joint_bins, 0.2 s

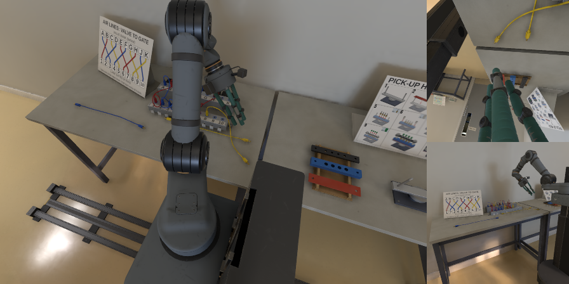R joints 67 9 33 103 -57 89 -124, 38 -422 201, -58 29 -77, 43 -69 -58, 30. Torso joints 833. Base. Camera -37 100 796, 19 -54 -82, -95 -32 0

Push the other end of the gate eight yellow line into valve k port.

123 123 126 143 121 123 121 60 128 128 128 128
